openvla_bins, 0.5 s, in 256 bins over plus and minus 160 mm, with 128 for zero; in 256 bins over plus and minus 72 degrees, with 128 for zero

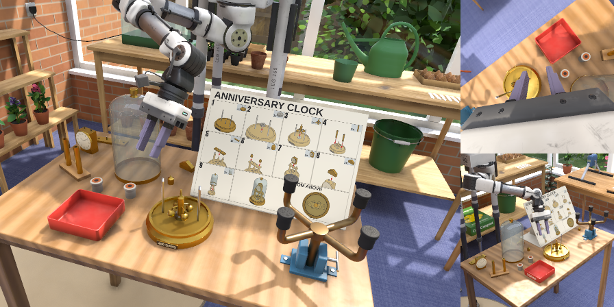R -188 -11 760, -41 91 2, -79 -37 49, 36. Base. Camera 567, 9 -86 -50

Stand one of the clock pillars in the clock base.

43 97 143 130 120 123 84 128 128 128
